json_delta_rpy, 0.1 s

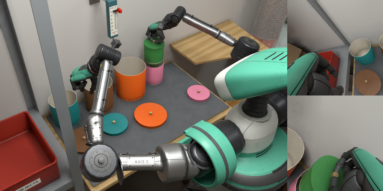R 708 -165 241, 4 1 -100, 98 21 4, 3, tips 18 34 106, 19 58 108, 6 45 63, -10 43 56, -22 42 51. L 482 337 353, 0 0 -100, -85 -53 0, 11, tips 15 -28 124, 15 -65 126, 7 -44 75, -10 -40 66, -22 -39 59. Base. Camera -295 696 1111, 57 -46 -68, -61 -79 3

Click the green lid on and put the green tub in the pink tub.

{"right": {"position": {"x": -0.8, "y": 0.3, "z": -0.8}, "grip": 0.00}}
